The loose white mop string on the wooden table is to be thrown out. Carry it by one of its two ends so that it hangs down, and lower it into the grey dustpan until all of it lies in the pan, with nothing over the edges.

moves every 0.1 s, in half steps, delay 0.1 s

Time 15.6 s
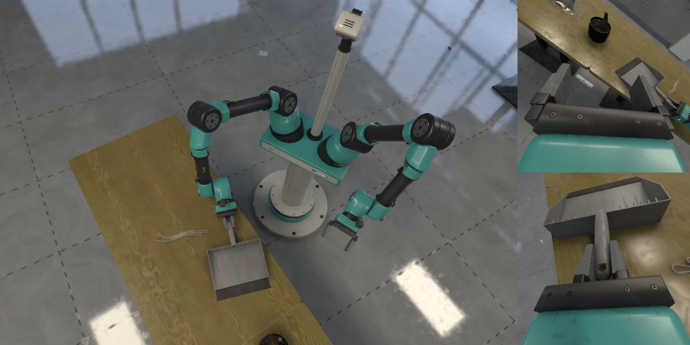C560 R494887397524529407403500475022 L598831361449535421414484548094

R500500500499500498500
hold
hold
hold
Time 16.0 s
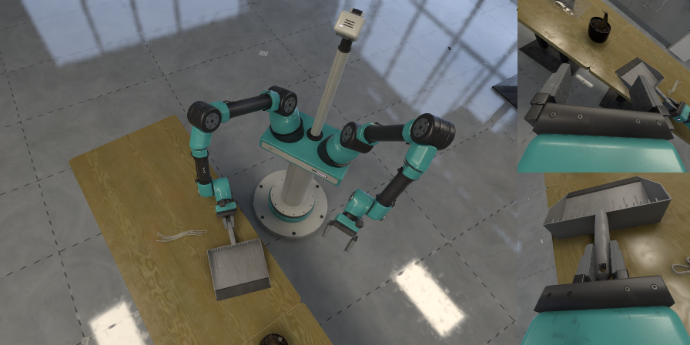C560 R494887397524529407403500475022 L598831361449535421414484548094

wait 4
R500500500500500500524
hold
hold
hold
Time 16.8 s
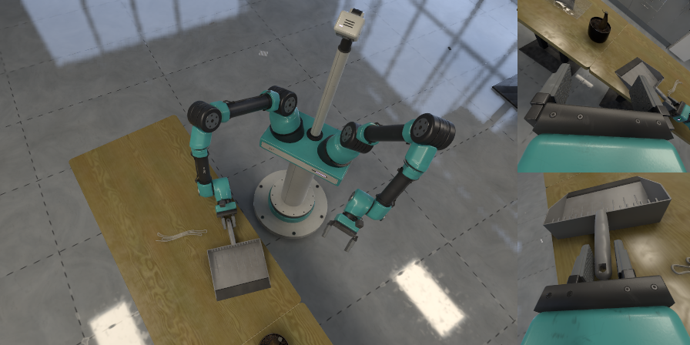C560 R494887397524529407403500475042 L598831360449535421414484548094

hold
hold
hold
R501492502503500500500
R500482503504500502500
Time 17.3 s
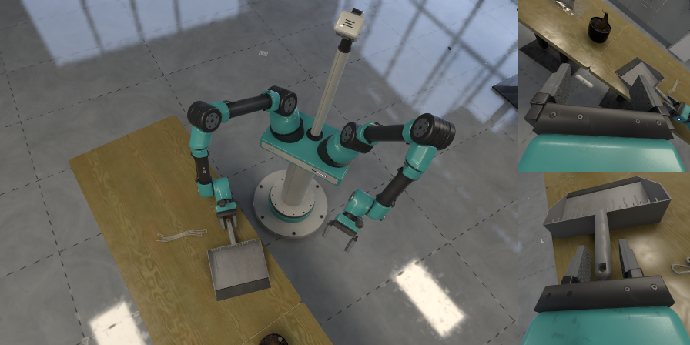C560 R494887397524529407403500475046 L598831360449535421414484548094

R499462506
R497440510503502500500
R487430510510506500500
R474432505520512500500
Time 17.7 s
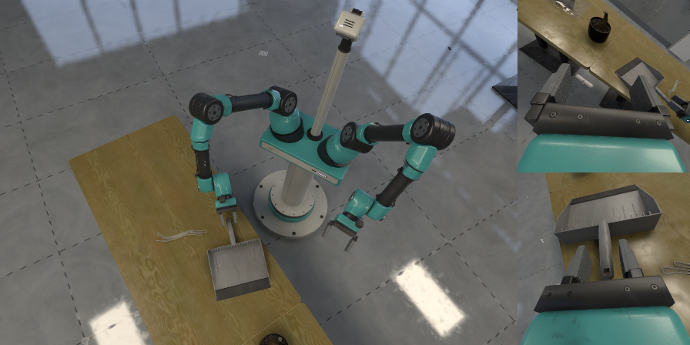C560 R493877399523532408403500476046 L598831360449535421414484549094

R458450498524518499500
R443472492524522499500
R436494486524524499500
R432502485523526497500
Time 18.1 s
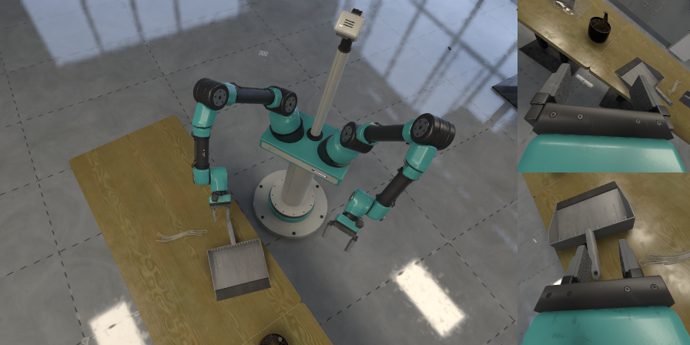C560 R483868398511548413401504490046 L598831360449535421414484548094

R435510485523526497500
R435512485522528496500
R438510485520528497500
R438510485520528497497
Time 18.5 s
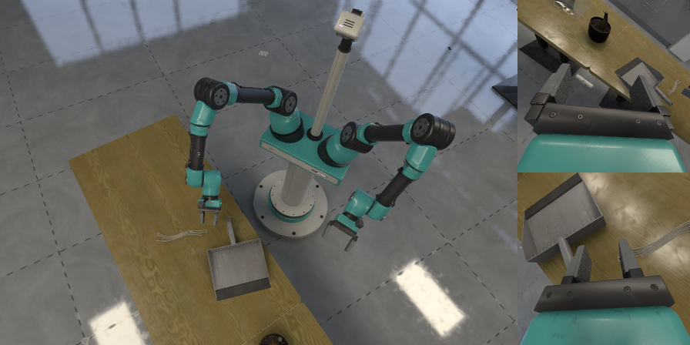C560 R469870394496562421401507511046 L598831361449535421414484548094

R439510487519530495497
R439510487518530494500
R438508485516530495500
R438508485515532496500
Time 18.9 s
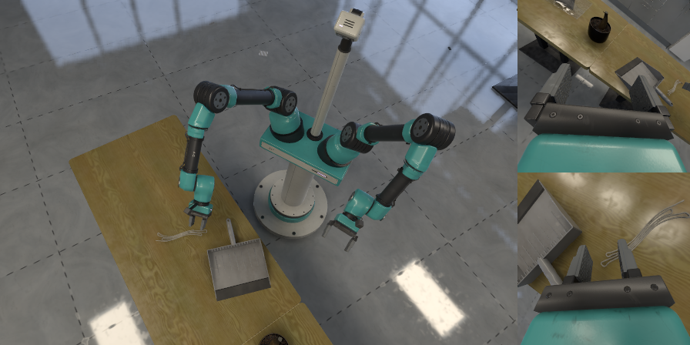C560 R456872391482573434406508534043 L598831360449535421414484548094

R439508487515532496500
R441506486513532495497
R443508489512532496500
R443508489510532497500
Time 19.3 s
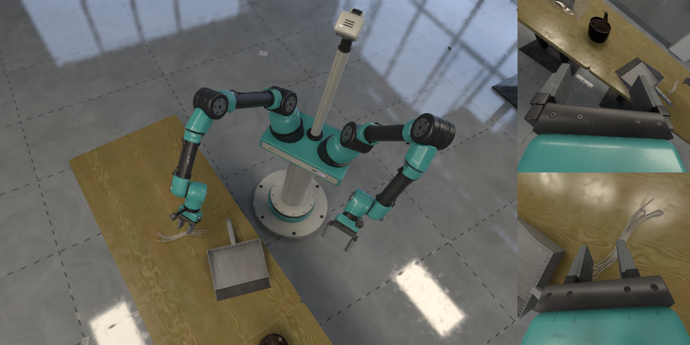C560 R443874388471580447417507556040 L598831360449535421414484548094

R445508487510534497500
R446508489509534495500
R447510488508534497500
R449514489508532497500
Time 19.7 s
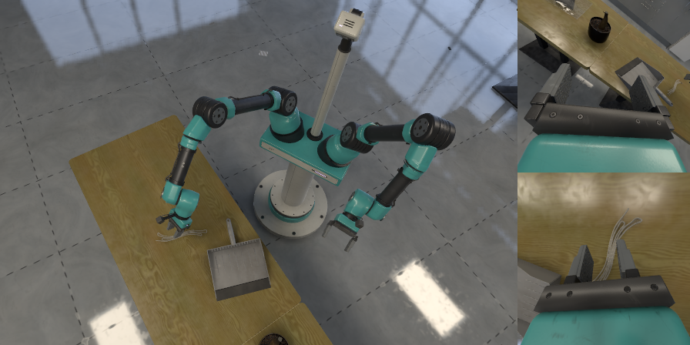C560 R429876385461585464437504577040 L598831361449535421414484548094

R453518489508532497500
R453524491508534497500
R458528492506534498500
R461532492505534496500
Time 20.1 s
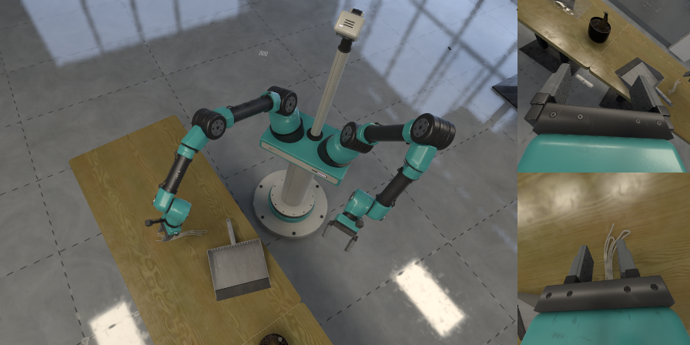C560 R419881383457588479458501591040 L598831361449535421414484548094

R461540492503524498500
R458552492
R467548493500502500500
R479534493
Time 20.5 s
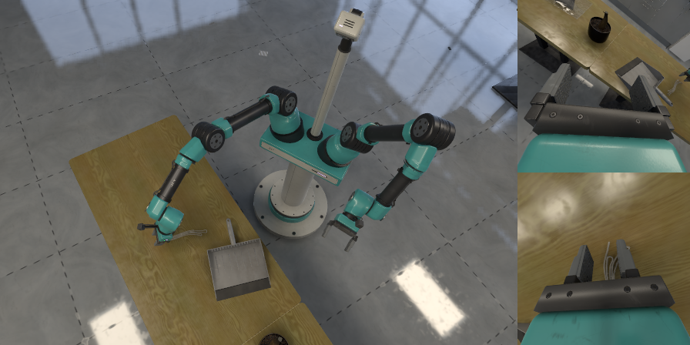C560 R411890382456589486469500595040 L598831361449535421414484548094

R490516497
hold
R500500500
hold
R500500500500500500484
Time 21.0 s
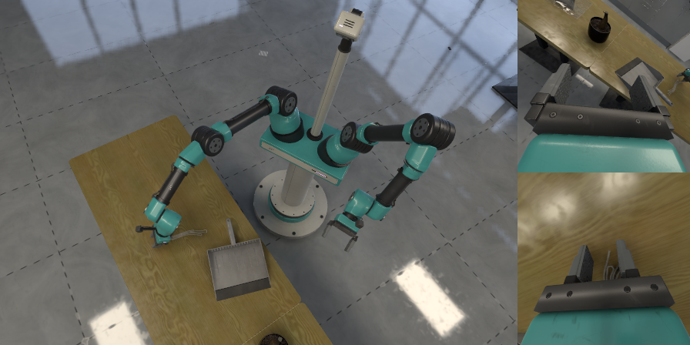C560 R409893381456589485469500595040 L598831360449535421414484548094

R500502500
R502506499
R503508500
R503506500
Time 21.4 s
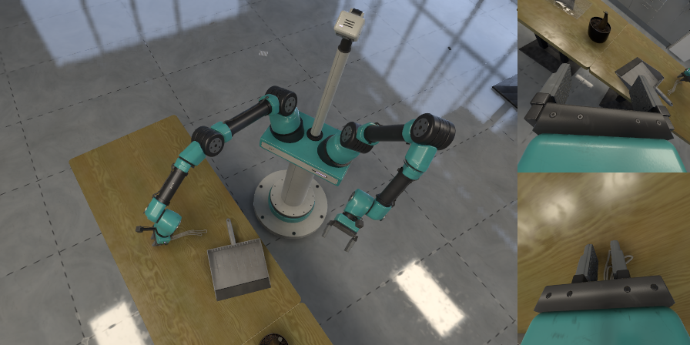C560 R410894381456589485469500595024 L598831360449535421414484548094

R503506500
R504508499
R500500500
R502500499
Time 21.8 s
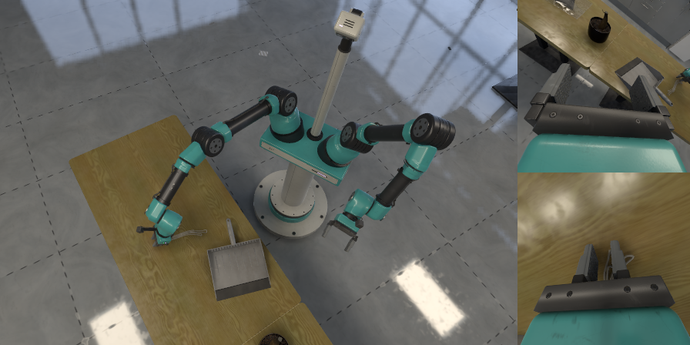C560 R410895381456589485469500595024 L598831361449535421414484549094

hold
R500500500
hold
hold
R500500500500500500476
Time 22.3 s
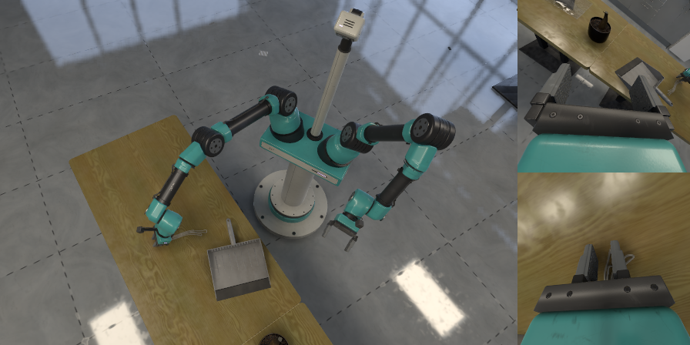C560 R410895381456589485469500595024 L598831360449535421414484548094

hold
hold
hold
hold
